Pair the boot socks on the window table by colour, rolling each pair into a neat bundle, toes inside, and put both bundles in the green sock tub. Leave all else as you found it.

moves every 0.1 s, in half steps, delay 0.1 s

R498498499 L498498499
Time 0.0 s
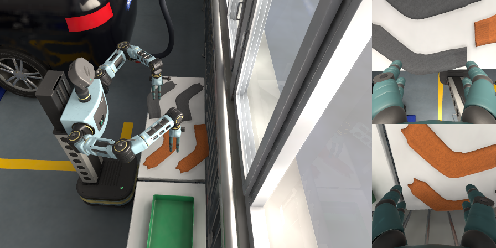C552 R492820476500600500507500600111t519434631i519566631m481566631r481434631e432777430 L461828582500600500494500400112t519566631i519434631m481434631r481566631e405785633

R498496499 L498496499
R496488499e501490503 L498486499e503488499
R497476497e500476500 L499474497e503474499
R497460497e502462501 L497460497e503460499
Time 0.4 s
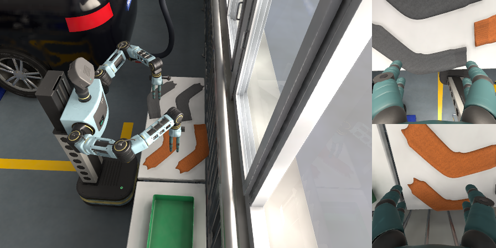C552 R492819476500600500507500600111t519434631i519566631m481566631r481434631e432775430 L461825582500600500494500400112t519566631i519434631m481434631r481566631e405783633

R499448497e501452503 L497448497e503450499
R498438499e501444504 L496438499e503444499
R498436499e501442504 L498434499e503442497
R496436499e501442504 L498436499e503444497
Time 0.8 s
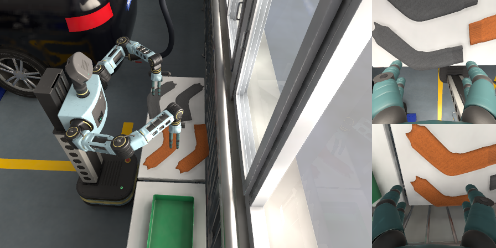C552 R492808476500600500507500600111t519434631i519566631m481566631r481434631e432766430 L461815582500600500494500400112t519566631i519434631m481434631r481566631e405773633

R496446499e501448503 L499446497e503448499
R496446499e501448503 L499446497e503448499
R499446497e501450503 L499446497e503448499
R499448497e501450503 L498448499e503448499
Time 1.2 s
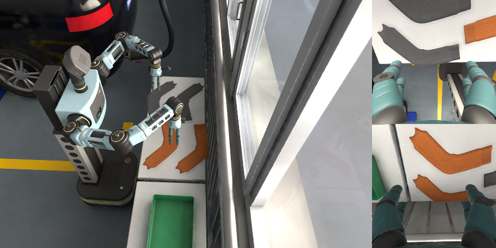C552 R492800476500600500507500600111t519434631i519566631m481566631r481434631e432759430 L461807582500600500494500400112t519566631i519434631m481434631r481566631e405766633

R498446499e501450503 L496446499e503448499
R496448499e501448503 L496446499e503446499
R496448499e501448503 L498448499e503446499
R497448497e501450503 L498448499e503448499
